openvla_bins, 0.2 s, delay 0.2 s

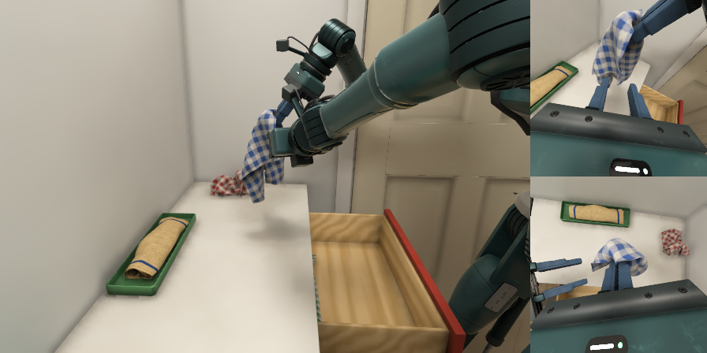R 29 -133 811, -58 75 33, -18 -51 84, 3. L 39 -52 751, -26 12 96, 96 -9 27, 35. Base. Camera 1208, 0 -95 -32

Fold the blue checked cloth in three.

128 128 128 128 128 128 5 126 130 136 128 128 128 80 128 128 128
